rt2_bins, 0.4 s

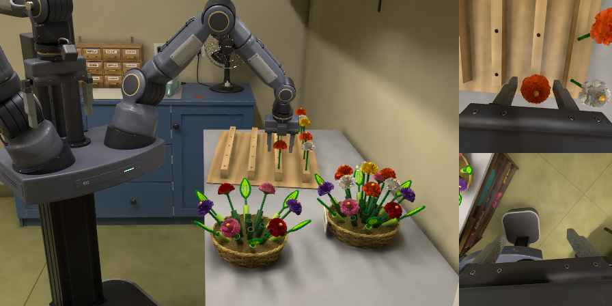R 389 -216 1204, 0 0 -100, 0 -100 0, 110. L 344 557 919, -14 16 -98, 74 67 0, 62. Base. Camera 1312 -613 1512, -67 64 -38, 69 73 2

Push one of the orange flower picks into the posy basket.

0 128 128 128 128 128 128 0 128 128 128 127 128 128 229 128 128 128
